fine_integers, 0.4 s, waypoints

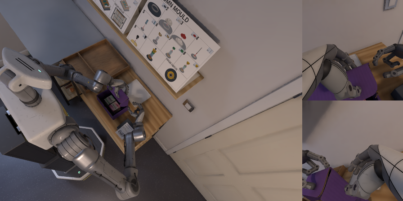R 517 -145 172, -5 96 -28, 100 6 4, 33, tips 15 26 134, 25 75 135, 7 76 135, -10 43 71. L 504 -46 215, -8 -41 -91, -100 5 7, 42, tips 14 -22 134, 26 -81 136, 7 -80 135, -11 -44 71. Base. Camera 127 -466 1400, 39 20 -90, 75 -63 19
51736,-14523,17236,-13486,-14774,-10522,3291,1458,2637,13420,2543,7510,13528,736,7586,13488,-1048,4322,7119,50397,-4592,21471,19229,-19917,3395,4242,1385,-2192,13420,2570,-8071,13573,677,-8038,13516,-1075,-4353,7132,0,0,0

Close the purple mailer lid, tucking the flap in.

45793,-17996,16163,-13022,-17864,-11152,1588,1510,3522,13212,2495,7142,13444,662,7252,13403,-1047,4321,7034,47930,-4722,20278,19583,-20555,3292,4148,1384,-2183,13421,2571,-7966,13567,678,-7986,13553,-1075,-4304,7168,1,-2,-1
